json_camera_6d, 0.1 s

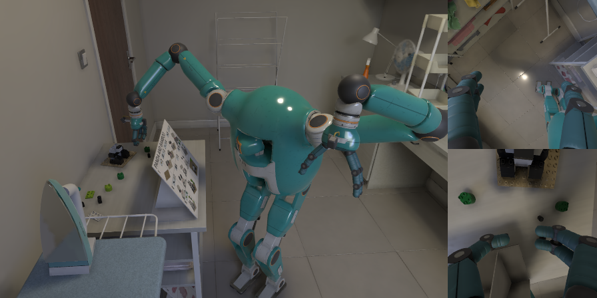R -426 -37 1566, -3 83 55, 13 -54 83, 37, tips 0 -28 129, 12 26 130, -12 26 131. L 274 79 802, -13 93 33, -78 -31 55, 126, tips 0 75 145, 12 -74 147, -12 -74 147. Base. Camera 1618, -1 -87 -49
{"right": {"position": [-0.426, -0.037, 1.566], "rotation": [-0.991, -0.100, 0.092, 0.132, -0.544, 0.829], "gripper": 0.037, "thumb": [0.000, -0.028, 0.129], "index": [0.012, 0.026, 0.130], "middle": [-0.012, 0.026, 0.131]}, "left": {"position": [0.274, 0.079, 0.802], "rotation": [-0.616, 0.186, -0.765, -0.777, -0.306, 0.550], "gripper": 0.126, "thumb": [0.000, 0.075, 0.145], "index": [0.012, -0.074, 0.147], "middle": [-0.012, -0.074, 0.147]}, "base": [0.000, 0.000, 0.000]}

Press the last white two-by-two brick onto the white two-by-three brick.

{"right": {"position": [-0.427, -0.037, 1.569], "rotation": [-0.991, -0.098, 0.094, 0.132, -0.542, 0.830], "gripper": 0.036, "thumb": [0.000, -0.028, 0.129], "index": [0.012, 0.026, 0.130], "middle": [-0.012, 0.026, 0.131]}, "left": {"position": [0.272, 0.077, 0.803], "rotation": [-0.616, 0.186, -0.765, -0.777, -0.304, 0.552], "gripper": 0.126, "thumb": [0.000, 0.075, 0.145], "index": [0.012, -0.074, 0.147], "middle": [-0.012, -0.074, 0.147]}, "base": [-0.005, -0.016, -0.081]}
